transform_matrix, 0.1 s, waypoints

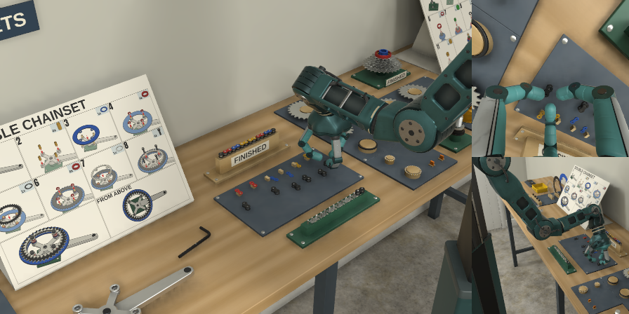R 397 277 16, 0 0 -100, -75 66 0, 21, tips 0 -19 136, 16 9 137, -16 9 137. Base. Camera -808 364 843, 82 9 -56, 9 -100 -3
matrix: -0.664 -0.748 -0.001 0.397 -0.748 0.664 0.000 0.277 0.000 0.001 -1.000 0.016; gripper: 0.021; thumb: 0.000 -0.019 0.136; index: 0.016 0.009 0.137; middle: -0.016 0.009 0.137
base: 0.000 0.000 0.000

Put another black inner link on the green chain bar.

matrix: -0.664 -0.748 -0.003 0.397 -0.748 0.664 0.003 0.277 0.000 0.005 -1.000 0.010; index: 0.017 0.009 0.137; middle: -0.016 0.010 0.137
base: 0.000 0.000 -0.001
